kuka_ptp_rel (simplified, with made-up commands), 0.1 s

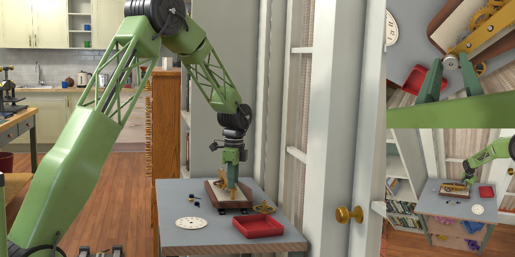R joints 0 29 108 0 43 68, 786 1 89, 0 0 -100, 93 38 0, 31. Torso joints 535. Base. Camera -353 -889 526, 72 68 -16, 69 -72 1

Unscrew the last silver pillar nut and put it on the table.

PTP_REL {A1 0.01, A2 0.00, A3 -0.01, A4 -0.01, A5 0.03, A6 8.63}
